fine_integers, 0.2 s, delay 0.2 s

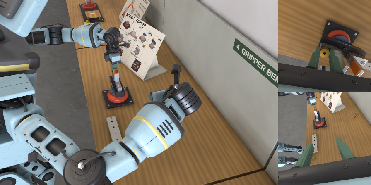R 461 -397 370, 24 77 -59, 95 -30 1, 60. L 555 119 145, -1 0 -100, -19 -98 0, 24. Base. Camera 12 -927 938, 44 64 -63, 83 -56 1
46098,-39687,36962,-19331,-14250,-9937,5984,55506,11876,14546,31259,-2967,-105,2372,0,0,0

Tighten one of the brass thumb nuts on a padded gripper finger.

46160,-39652,36997,-19324,-14253,-9935,5984,55496,11873,14450,26923,-16172,26,0,16,8,1
